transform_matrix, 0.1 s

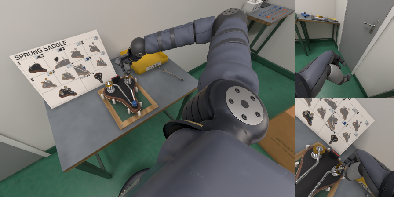R 534 -391 929, 0 0 -100, 100 -9 0, 3, tips 16 34 124, 16 59 126, 6 45 75, -10 40 67, -21 39 59. L 535 303 931, 68 -31 -67, -41 -91 0, 19, tips 15 -23 125, 15 -70 125, 7 -44 74, -10 -41 66, -21 -39 60. Base. Head -50 53. Camera 98 -57 1412, 38 -46 -80, -77 -64 0
right matrix: 0.088 0.996 0.004 0.534 0.996 -0.088 0.002 -0.391 0.002 0.004 -1.000 0.929; gripper: 0.003; thumb: 0.016 0.034 0.124; index: 0.016 0.059 0.126; middle: 0.006 0.045 0.075; ring: -0.010 0.040 0.067; little: -0.021 0.039 0.059
left matrix: 0.607 -0.414 0.678 0.535 -0.276 -0.910 -0.309 0.303 0.745 0.001 -0.667 0.931; gripper: 0.019; thumb: 0.015 -0.023 0.125; index: 0.015 -0.070 0.125; middle: 0.007 -0.044 0.074; ring: -0.010 -0.041 0.066; little: -0.021 -0.039 0.060
base: 0.000 0.000 0.000
head: -0.873 0.934

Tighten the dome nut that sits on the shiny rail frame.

right matrix: 0.089 0.996 0.003 0.534 0.996 -0.089 0.002 -0.391 0.002 0.003 -1.000 0.929; gripper: 0.011; thumb: 0.016 0.028 0.124; index: 0.015 0.064 0.126; middle: 0.006 0.045 0.074; ring: -0.010 0.041 0.067; little: -0.021 0.039 0.058
left thumb: 0.015 -0.024 0.125; index: 0.014 -0.070 0.125
head: -0.871 0.934
